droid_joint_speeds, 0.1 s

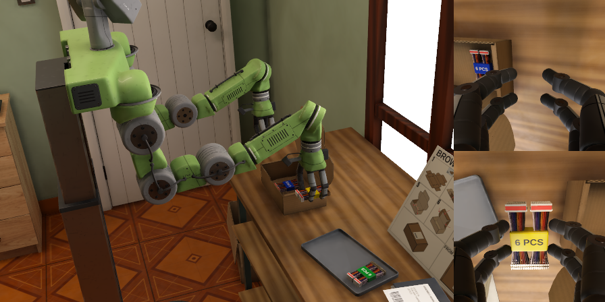R joints -1 6 76 30 59 -148 -29, 568 -194 905, 0 -1 -100, 1 100 -1, 48, tips 18 -32 146, 18 32 146, -18 32 146, -18 -32 146. L joints 5 4 80 28 73 -148 -31, 557 190 911, -1 -21 -98, 3 98 -21, 30, tips 19 23 146, 18 -23 147, -18 -23 147, -18 23 146. Torso joints 641. Base. Camera -29 -1564 1842, 21 86 -46, 96 -28 -8

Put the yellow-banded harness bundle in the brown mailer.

[-0.47, 0.05, -0.04, -0.01, -0.15, 0.15, 0.37, 0.74, 0.000, 0.000, 0.000, 0.000, 0.000, 0.000, 0.000, 0.000, 0.000, 0.000, 0.000, 0.000, 0.00, 0.00, 0.02, -0.01, 0.01, -0.01, 0.01, 0.76, 0.000, 0.000, 0.000, 0.000, 0.000, 0.000, 0.000, 0.000, 0.000, 0.000, 0.000, 0.000, -0.005, 0.000, 0.000, 0.00]
